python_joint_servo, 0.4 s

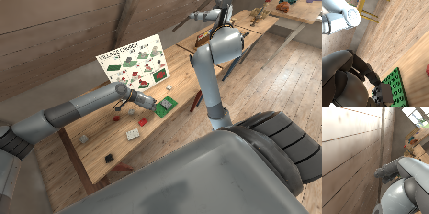R joints 5 24 11 141 -19 -67 112, 511 -403 460, 99 11 -6, 11 -98 14, 96, tips 17 -13 122, 29 106 123, 6 107 125, -18 107 121. L joints 62 35 -73 100 111 -46 -96, 444 -134 71, 21 -49 -85, 80 58 -14, 16, tips 16 -20 123, 25 -61 125, 6 -45 64, -14 -43 57. Torso joints 602. Camera 113 -30 603, 49 -23 -84, -43 -90 0
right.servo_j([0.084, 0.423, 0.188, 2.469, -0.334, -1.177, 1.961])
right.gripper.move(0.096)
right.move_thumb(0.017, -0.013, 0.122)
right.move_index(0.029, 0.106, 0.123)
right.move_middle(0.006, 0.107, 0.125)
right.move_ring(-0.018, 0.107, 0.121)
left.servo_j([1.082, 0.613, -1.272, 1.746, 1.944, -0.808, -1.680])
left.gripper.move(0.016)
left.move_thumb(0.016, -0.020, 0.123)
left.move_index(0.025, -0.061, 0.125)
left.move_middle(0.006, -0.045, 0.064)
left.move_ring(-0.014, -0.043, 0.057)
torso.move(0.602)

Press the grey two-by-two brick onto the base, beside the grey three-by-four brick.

right.servo_j([0.087, 0.425, 0.188, 2.471, -0.332, -1.180, 1.960])
left.servo_j([1.092, 0.420, -1.307, 1.585, 1.923, -0.819, -1.737])
left.gripper.move(0.001)
left.move_thumb(0.021, -0.048, 0.115)
left.move_index(0.023, -0.036, 0.114)
left.move_ring(-0.013, -0.043, 0.057)
torso.move(0.601)
